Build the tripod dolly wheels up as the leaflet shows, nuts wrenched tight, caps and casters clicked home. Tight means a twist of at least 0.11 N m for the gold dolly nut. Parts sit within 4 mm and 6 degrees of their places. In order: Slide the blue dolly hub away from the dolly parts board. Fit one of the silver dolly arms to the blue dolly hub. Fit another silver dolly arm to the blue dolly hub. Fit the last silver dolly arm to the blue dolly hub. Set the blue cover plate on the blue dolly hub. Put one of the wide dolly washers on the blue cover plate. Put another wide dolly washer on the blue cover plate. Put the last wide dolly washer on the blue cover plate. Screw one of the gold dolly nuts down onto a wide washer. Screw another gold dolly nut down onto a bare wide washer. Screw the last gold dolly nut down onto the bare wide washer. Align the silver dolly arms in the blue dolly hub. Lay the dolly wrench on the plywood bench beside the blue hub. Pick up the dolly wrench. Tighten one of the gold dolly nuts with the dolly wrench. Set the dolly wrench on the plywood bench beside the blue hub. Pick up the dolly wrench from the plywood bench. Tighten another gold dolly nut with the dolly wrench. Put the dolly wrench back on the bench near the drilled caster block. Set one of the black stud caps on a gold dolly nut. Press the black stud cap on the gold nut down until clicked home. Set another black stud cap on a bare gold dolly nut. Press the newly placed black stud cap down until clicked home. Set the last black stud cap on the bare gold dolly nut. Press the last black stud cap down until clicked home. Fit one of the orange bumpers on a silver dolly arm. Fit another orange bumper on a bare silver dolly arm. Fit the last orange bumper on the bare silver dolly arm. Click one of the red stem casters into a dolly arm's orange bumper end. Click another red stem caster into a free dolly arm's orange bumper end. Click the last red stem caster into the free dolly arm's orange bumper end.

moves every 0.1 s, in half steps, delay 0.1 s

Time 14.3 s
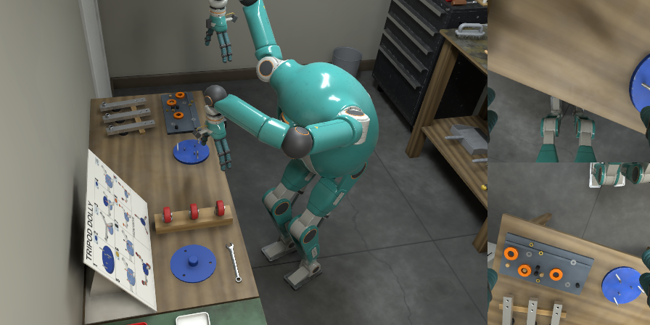C541 R485719666500600500554500416126t500425646i512574647m488574647e517688728 L487762561499600500445499583126t500575645i512426647m488426647e549714521

hold
R502494500e508490500 L500492500
R502480500500500502500e521470498 L500478500500500502500e500492502
R504462501e531448499 L502460502e501480504
R503450503498500502500e536434496 L502448500500500502500e504466509
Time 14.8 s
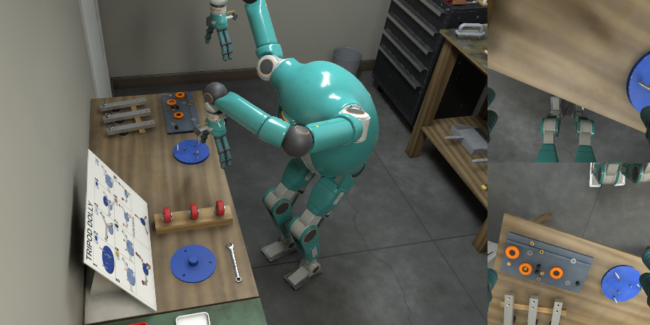C541 R485716666499600500554501416126t500425646i512574647m488574647e519685728 L487759561498600500445499583126t500575645i512426647m488426647e549713521

R503442503e539428492 L502436500498500502500e507456514
R504448501e530432494 L502444500e507456516
R502454500500500502500e526436495 L502454502e511454517
R500456500e526436495 L500456502500500500500e513454517
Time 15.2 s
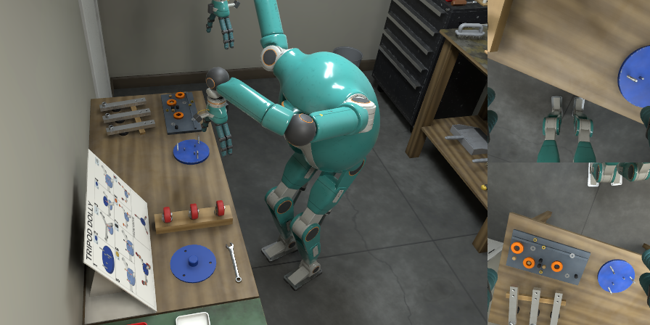C541 R486704667499600499554500416126t500425646i512574647m488574647e526670726 L488746562498600499444500583126t500575645i512426647m488426647e551705524

R502458500e526436493 L500458500e514456520
R500466500e524436493 L500466500e516460522
R498468498e525434487 L500472500e517462526
R495476495500500498500e518436483 L498484500502500498500e515470532
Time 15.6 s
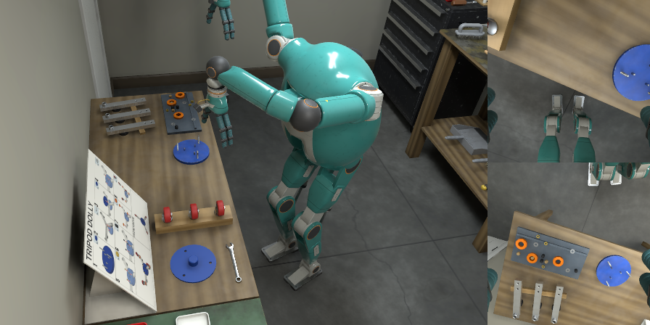C541 R486695667498600499554501416126t500425646i512574647m488574647e532656725 L488737562497600499444500583126t500575645i512426647m488426647e553695529

R489494494501500496500e502456482 L497504497503500497500e508488526
R489508494503500497500e492484488 L495514497503500497500
Re491502494
hold
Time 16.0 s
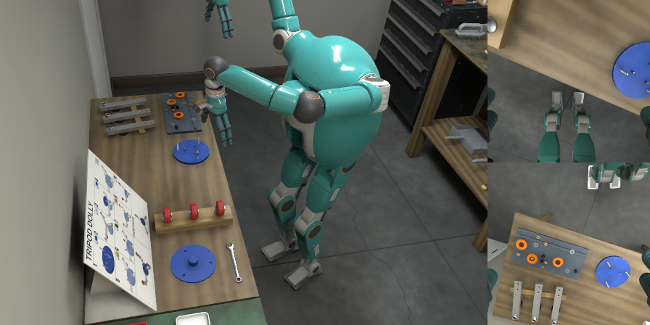C541 R485695666501600501554501416126t500425646i512574647m488574647e533647721 L487738561500600501445499583126t500575645i512426647m488426647e555692534

L502488502
L503494503
E500510
E500534
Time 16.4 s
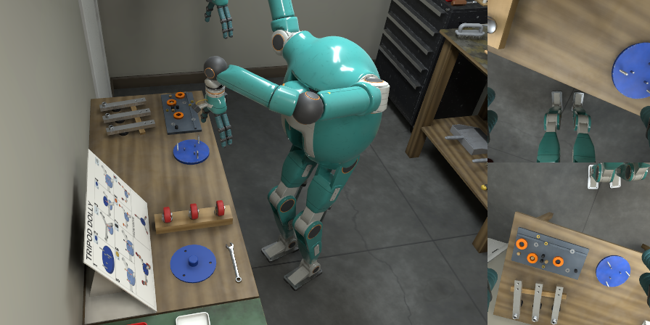C541 R485694666500600501554501416126t500425646i512574647m488574647e533647721 L488737561499600500445499583126t500575645i512426647m488426647e555692533

E500561
E500575
E500567
hold
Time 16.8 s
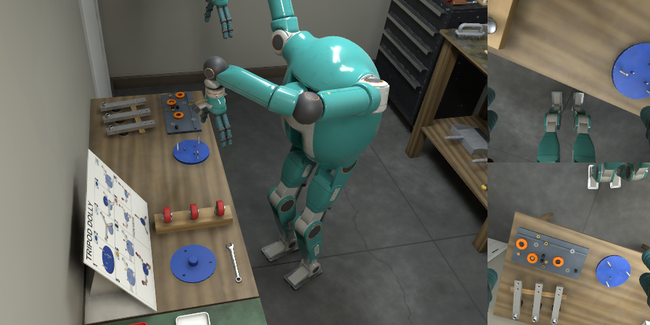C541 R485694666500600501554501416126t500425646i512574647m488574647e533647721 L487737561499600500445499583126t500575645i512426647m488426647e555692533

hold
hold
hold
hold
hold
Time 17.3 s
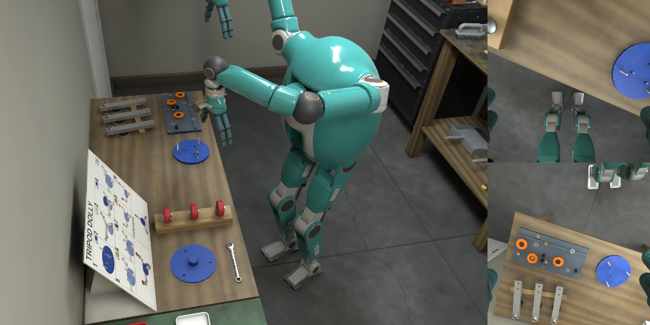C541 R485694666500600501554501416126t500425646i512574647m488574647e533647722 L487737561499600500445499583126t500575645i512426647m488426647e555692533

hold
E505500
E525500
E557500
E591500
E618500
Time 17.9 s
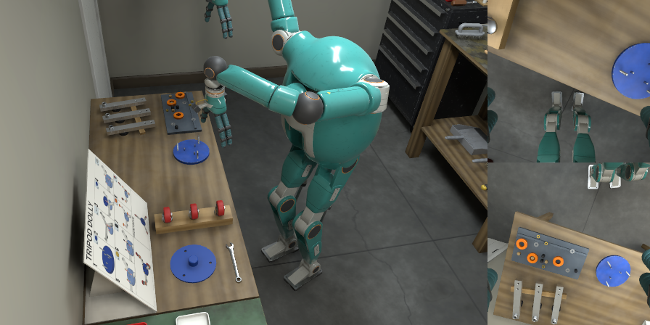C541 R485694666500600501554501416126t500425646i512574647m488574647e533647722 L487737561499600500445499583126t500575645i512426647m488426647e555692533

E630500
E627500
E606500
E572500
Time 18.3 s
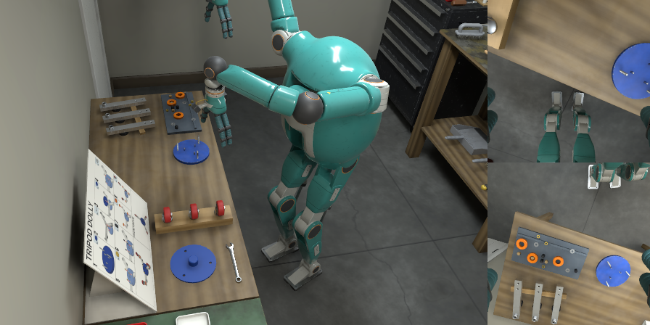C541 R485694666500600501554501416126t500425646i512574647m488574647e533647722 L487737561499600500445499583126t500575645i512426647m488426647e555692533

hold
hold
hold
hold
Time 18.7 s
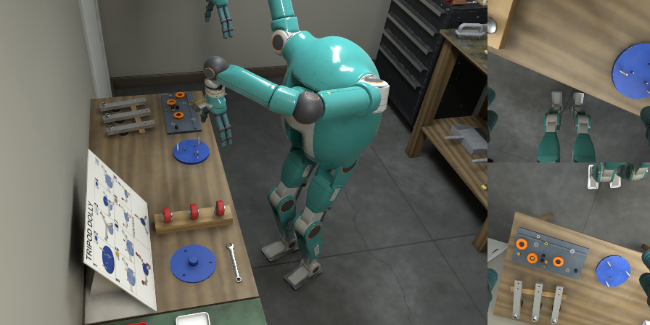C541 R485694666500600501554501416126t500425646i512574647m488574647e533647722 L487737561499600500445499583126t500575645i512426647m488426647e555692533

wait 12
Rt500498499i500503499m500503499
Rt500490494i500510495m500510495
Rt500481487i500520488m500520488
Rt500477483i500524484m500524484
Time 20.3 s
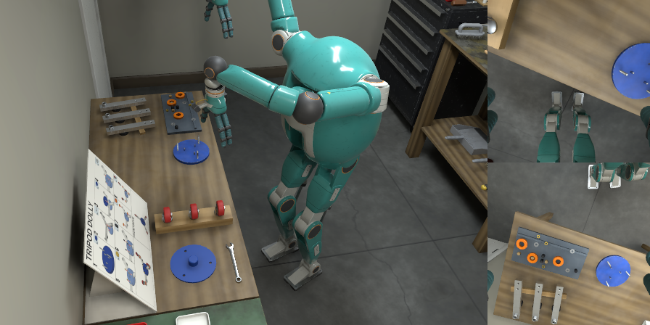C541 R485694666500600501554501416126t500420643i512579644m488579644e533647722 L487737561499600500445499583126t500575645i512426647m488426647e555692533

Rt500482485i500520486m500520486
hold
hold
hold
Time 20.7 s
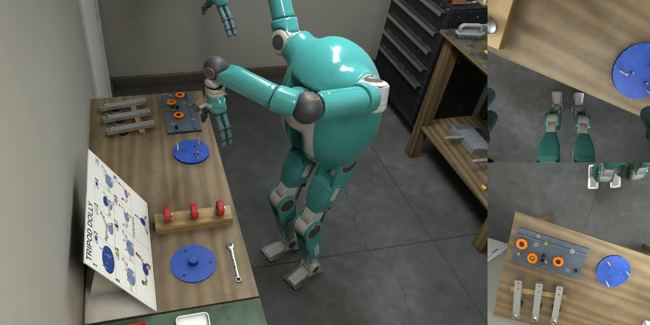C541 R485694666500600501554501416126t500399626i512601629m488601629e533647722 L487737561499600500445499583126t500575645i512426647m488426647e555692533

hold
E491501
E466503
E432506
E399509
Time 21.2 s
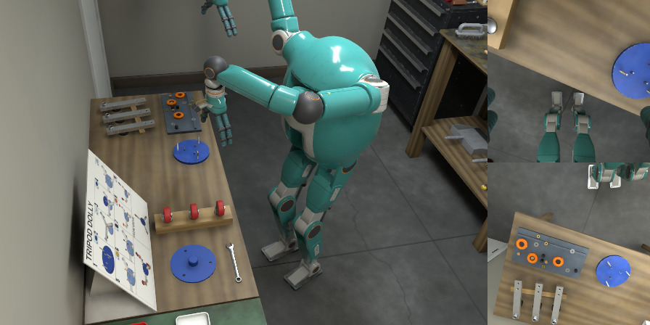C541 R485694666500600501554501416126t500399626i512602629m488602629e533647722 L487737561499600500445499583126t500575645i512426647m488426647e555692533

E377512
E370512
E380511
E405509
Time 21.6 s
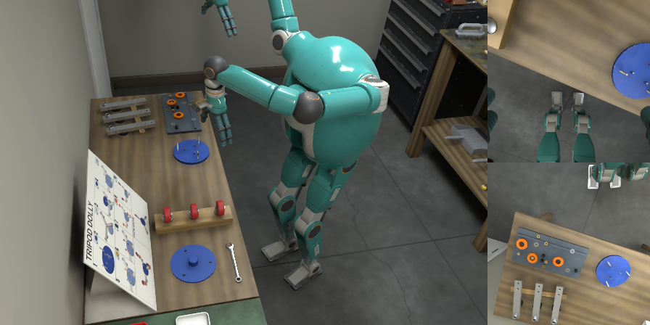C541 R485694666500600501554501416126t500399626i512602629m488602629e533647722 L487737561499600500445499583126t500575645i512426647m488426647e555692533

E442506
hold
hold
hold
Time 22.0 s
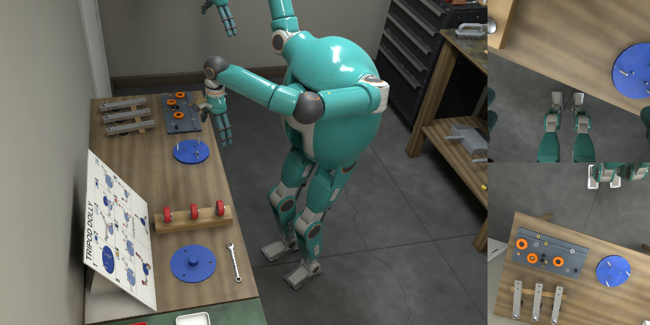C541 R485694666500600501554501416126t500399626i512602629m488602629e533647722 L487737561499600500445499583126t500575645i512426647m488426647e555692533

hold
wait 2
Rt500504504i500495503m500495503 L518500494t500496500i500504500m500504500
Rt500512510i500487508m500487508 L537502484t500488500i500512500m500512500
Rt500512510i500487508m500487508 L560504473t500488500i500512500m500512500
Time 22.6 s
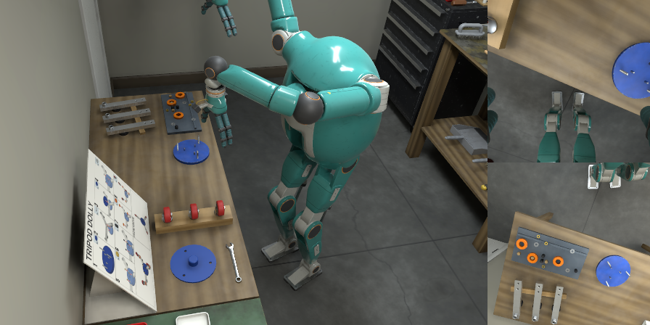C541 R485694666500600501554501416126t500399626i512601629m488601629e533647722 L489737561499600500445499583126t500574646i512427647m488427647e556692532

Rt500502502i500498502m500498502 L580504468t500490500i500511500m500511500
Rt500514508i500489506m500489506 L593504463t500493500i500511500m500511500
Rt500502502i500497502m500497502 L598504460t500494500i500511500m500511500
Rt500515508i500484508m500484508 L600506458t500495500i500511500m500511500
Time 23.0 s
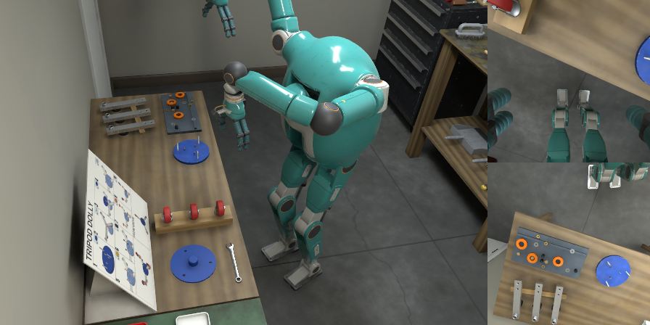C541 R485694666500600501554501416126t500409635i512591636m488591636e533647722 L505738554499600500445499583102t500561646i512442647m488442647e569692519

Rt500498499i500501500m500501500 L600506458t500494500i500511499m500511499
Rt500497499i500502499m500502499 L598506460t500493499i500511494m500511494
L598504460t500492499i500512489m500512489
L598506460t500491499i500513485m500513485
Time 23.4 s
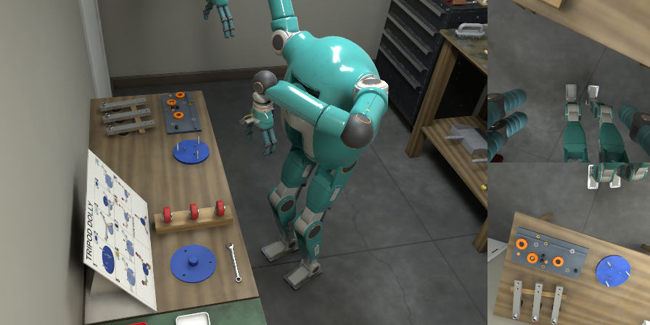C541 R485694666500600501554501416126t500415639i512585640m488585640e533647722 L527739546499600500444499583080t500553646i512456645m488456645e590693508

L600506458t500491495i500511489m500511489
L600506458t500491492i500510494m500510494e615488491
L598504460t500491489i500510498m500510498
L593504463t500488488i500506499m500506499
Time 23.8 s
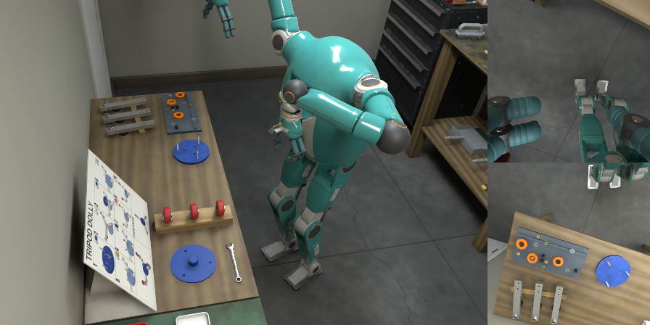C541 R485694666500600501554501416126t500412638i512587639m488587639e533647722 L548740537499600500445499583054t500542641i512471631m488471631e614692503

L584506467t500490492i500505500m500505500
L564504474t500492496
L543502484t500494499
L521502491t500495500
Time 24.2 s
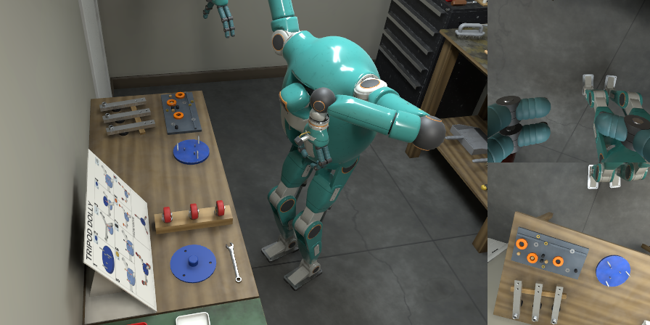C541 R485694666500600501554501416126t500412638i512587639m488587639e533647722 L566741530499600500445500583034t500529630i512478631m488478631e636689506

Lt500496500
Lt500494498i500503498m500503498
Lt500499499i500502499m500502499
Lt500499500i500499500m500499500
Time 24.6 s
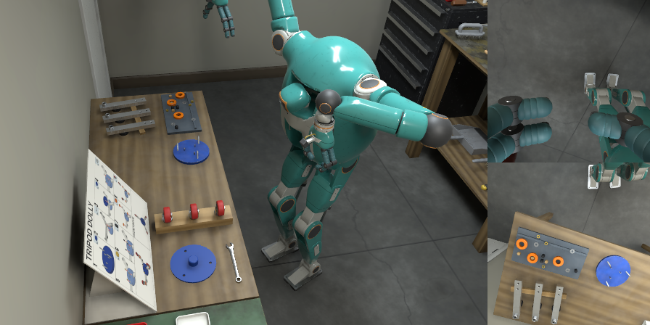C541 R485694666500600501554501416126t500412638i512587639m488587639e533647722 L569742529500600500445500583027t500523629i512479630m488479630e640689507

R500500502498500500500 Li500499501m500499501
R494500507
R488502514496498501500
R481504520493496502500
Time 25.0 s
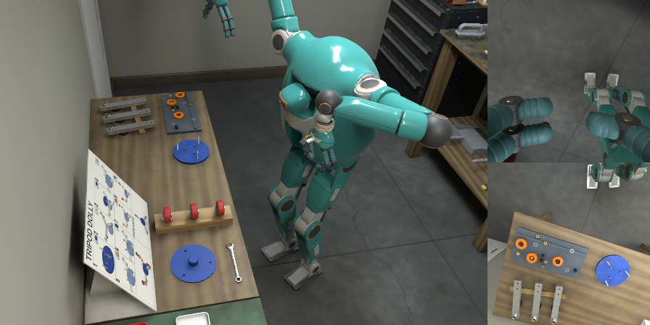C541 R484694667500600500554500416126t500412638i512587639m488587639e533648722 L569742529500600500445500583026t500523629i512479630m488479630e640689507

R476508525491496502500
R470512530491496502500
R465518533491494504500e473542543
R461524534489490504500e466552547
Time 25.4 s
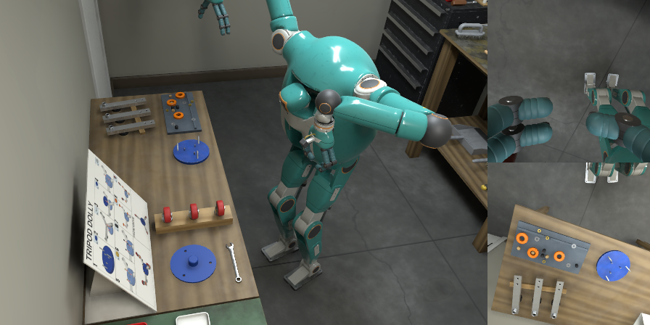C541 R479696672499600494557496418126t500412638i512587639m488587639e530652729 L569742529500600500445500583026t500523629i512479631m488479631e640689507

R456532531489488504500e463556543
R453540526489488504500e458562537
R451548517489486504500e451568533
R449556506489480504500e444574526 L500498500
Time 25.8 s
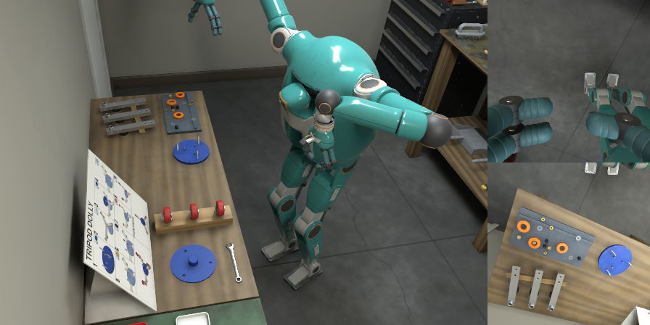C541 R470703678497599485563490423126t500412638i512587639m488587639e522665738 L569742529500600500445500583026t500523629i512479631m488479631e640689507

R450562494491478504500e440576517
R450572478493474502500e432582502
R454568460493472504500e429578489
R456574442495468505500e426578476
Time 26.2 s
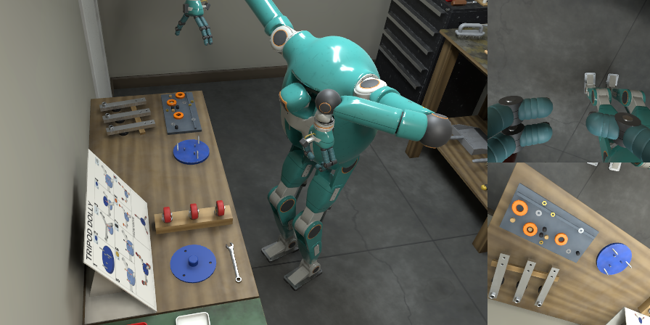C541 R460716677498597478575487436126t500412638i512587639m488587639e509681742 L569741529499600500445500583026t500523629i512479631m488479631e640689507

R462566427498464508500e425570461
R469568414500462508500e426564447
R476564404502462511500e431556436
R486562394505470505500e432548422
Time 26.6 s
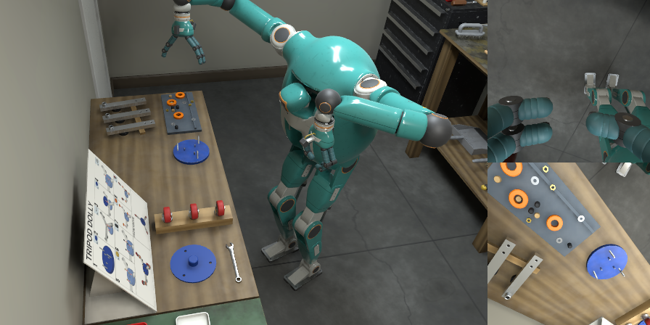C541 R451731661501597476590489458126t500412638i512587639m488587639e493697733 L569741529499600500445500583026t500523629i512479631m488479631e640689507

R499552383505484497500e437532409
R512544380504496491500e447518405
R522536384507502489500e457506403
R528530392510504492500e466496403
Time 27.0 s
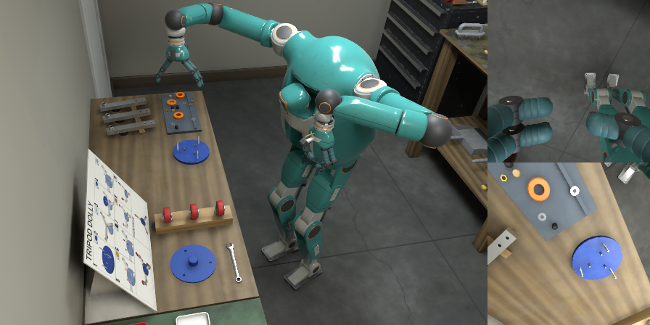C541 R451743637505598479595489471126t500412638i512587639m488587639e479705714 L569741529500600500445500583026t500523629i512479631m488479631e640689507

R530524400511504496500e473486405
R531522413512502501500e482482411
R528514425514502503500e489478419
R526508436513502505500e495476425
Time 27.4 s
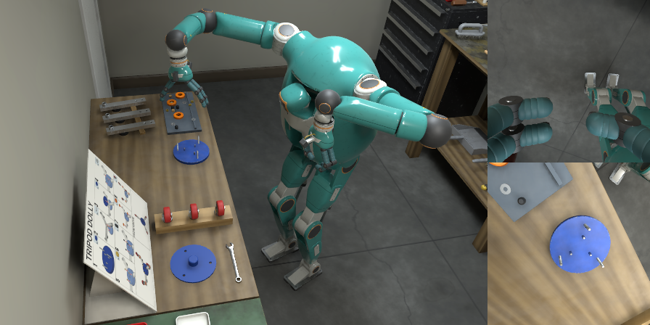C541 R457749615508599488594489469126t500412638i512587639m488587639e473703694 L569742529500600500445500583026t500523629i512479631m488479631e639689507

R523510446513502507500e499480434
R517502457508502508500e504478448
R514506468507502506500e503484460
R509504478505502505500e503488472
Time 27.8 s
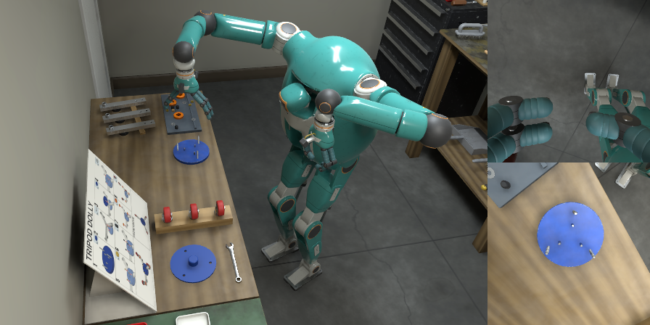C541 R462750603503600497594496467126t500412638i512587639m488587639e473698679 L569741529500600500445500583026t500523629i512479631m488479631e640689507

R506502485e501492480
R503498495501500502500
R502500500
hold
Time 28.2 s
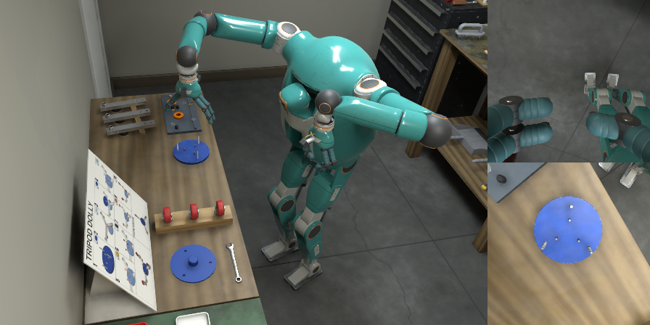C541 R463751600500600500594500466126t500412638i512587639m488587639e473696675 L569742529500600500445500583026t500523629i512479631m488479631e640689507

hold
R500518500
R500536500
R500556500
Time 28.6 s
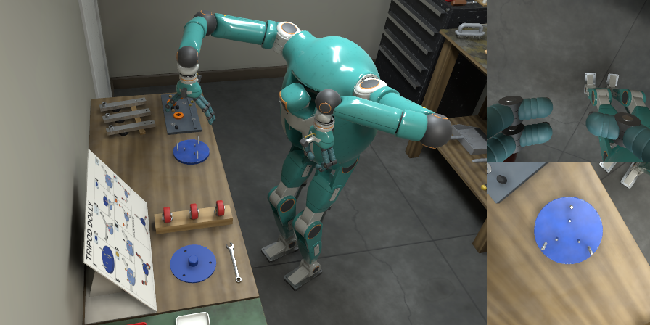C541 R463752600500600500594500466126t500412638i512587639m488587639e473696675 L569741529500600500445500583026t500523629i512479631m488479631e640689507

R499568498
R498574500
R498572500500502500500
R500560500
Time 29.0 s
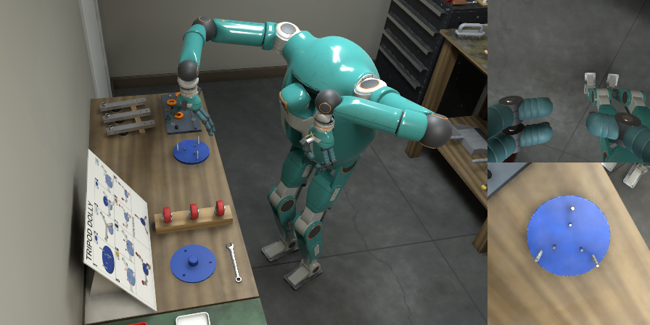C541 R463766600500600500594500466126t500412638i512587639m488587639e472703675 L569742529500600500445500583026t500523629i512479631m488479631e640689507

R500542498
R500522500
hold
hold
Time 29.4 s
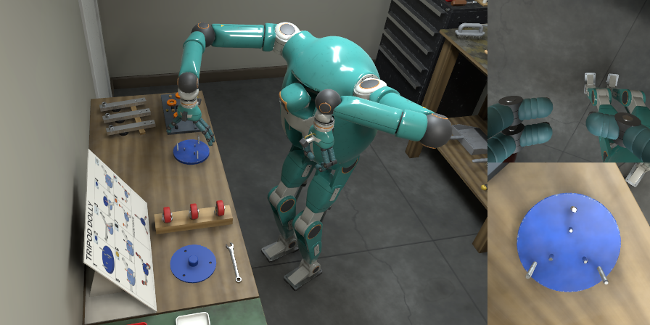C541 R463775600500600500594500465126t500412638i512587639m488587639e472708674 L569742529500600500445500583026t500523629i512479631m488479631e640689507

R501514502t500502501
R501530502i500499501m500499501
R501540504
R501542502
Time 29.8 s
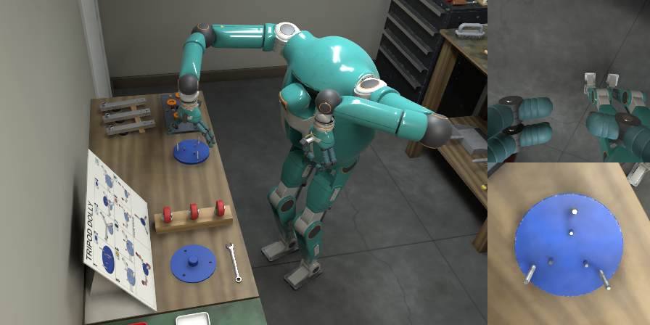C541 R464779600500600500594500465126t500413638i512587639m488587639e472709674 L569742529500600500445500583026t500523629i512479631m488479631e640689507

R501546502
R501544502i500499500m500499500
R500536500
R500530500
